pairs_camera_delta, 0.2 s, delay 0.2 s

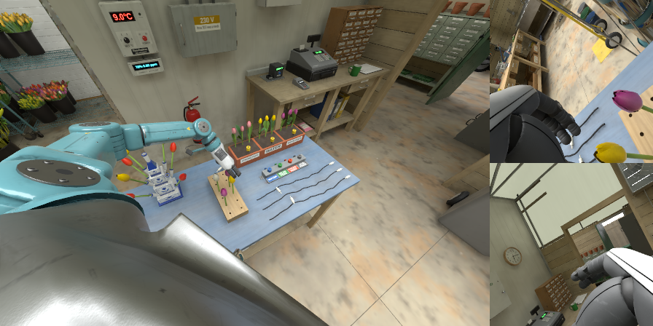R 361 -185 61, -33 -54 77, 88 -47 5, 96, tips 15 -12 123, 21 106 124, 4 106 125. L -60 37 706, 23 47 85, -68 -55 48, 35, tips 15 -22 124, 21 -72 125, 4 -72 126. Base. Head 34 49. Camera 778, 0 -66 -75

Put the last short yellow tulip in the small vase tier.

R: position x=+0 y=+0 z=+0 | L: position x=-1 y=+13 z=+13 rotation rx=+0.1 ry=+0.0 rz=-0.1 grip=-3 thumb thumb_x=+0 thumb_y=-3 thumb_z=+0 index index_x=+0 index_y=+3 index_z=+0 middle middle_x=+0 middle_y=+3 middle_z=+0 | base forward=+0 left=+0 turn_left=+0.0
